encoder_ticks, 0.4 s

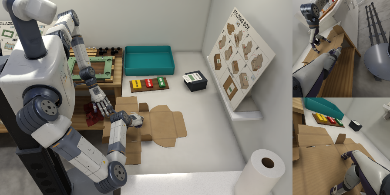R joints 38 21 -87 104 11 -56 59, 385 86 816, -4 13 -99, 81 59 4, 96, tips 15 -12 122, 24 106 124, 6 107 125, -10 40 66, -22 39 60. L joints 17 85 -91 127 -20 -9 53, 193 263 813, 1 -1 -100, -48 88 -1, 30, tips 56 -104 74, 26 -143 97, 4 -154 102, -18 -145 97, -39 -121 88. Torso joints 794. Base. Camera 328 -779 1854, 11 72 -68, 99 -15 1
2476,2285,1060,3226,2169,1412,2721,96,15,-12,122,24,106,124,6,107,125,-10,40,66,-22,39,60,2247,3018,1014,3489,1817,1941,2647,30,56,-104,74,26,-143,97,4,-154,102,-18,-145,97,-39,-121,88,794,0,0,2048

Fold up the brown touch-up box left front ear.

2471,2281,1058,3207,2171,1423,2722,89,20,-9,123,24,106,124,5,107,125,-10,40,67,-21,39,60,1997,2996,1155,3488,1289,1841,3160,30,57,-104,75,26,-143,96,5,-154,102,-18,-145,98,-40,-123,85,794,0,0,2048
